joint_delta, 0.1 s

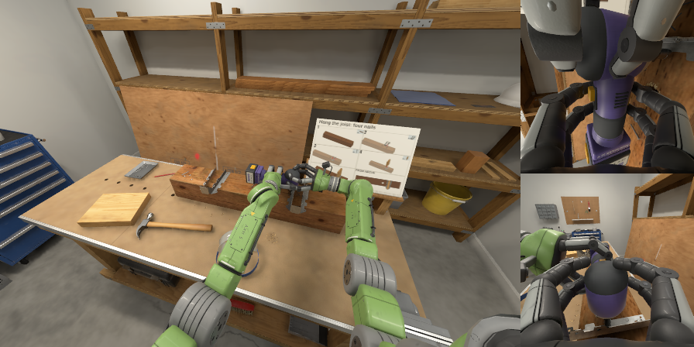R joints 21 19 45 37 119 -101 42, 694 -169 246, 47 88 -2, 88 -47 0, 29, tips 19 -30 140, 18 15 134, -18 36 143, -18 -39 144. L joints -29 1 68 41 -1 -52 31, 718 -109 215, 87 -29 -39, -38 7 -92, 44, tips 19 38 146, 18 -22 145, -18 -24 145, -18 32 146. Torso joints 750. Base. Camera 125 -8 708, 78 -4 -62, -5 -100 0

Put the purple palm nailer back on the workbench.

R504490537521501497548548t500484506i500536512m500512504r500491503 L497511536502525448504485t500469491i500533484m499535483r500456481 T501
